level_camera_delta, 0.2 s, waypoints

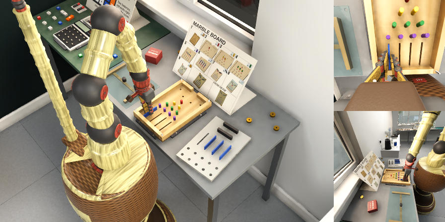R -159 1460 1214, 7 100 6, 65 0 -76, 7. Camera 1499, -4 77 64, 100 5 0

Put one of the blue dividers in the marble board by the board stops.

R500500500500500500513
